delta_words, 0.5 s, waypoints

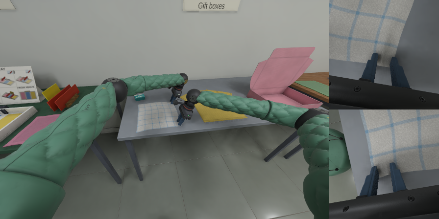R 98 533 528, -34 94 -6, -17 0 99, 24. L 60 533 773, -34 94 -6, -17 0 99, 26. Base. Camera 548, 0 63 78, 100 0 0

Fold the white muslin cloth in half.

R left 1 down 3 away 5 tipaway 0 close 7 L right 1 down 3 near 5 tipaway 0 close 9 B500500500
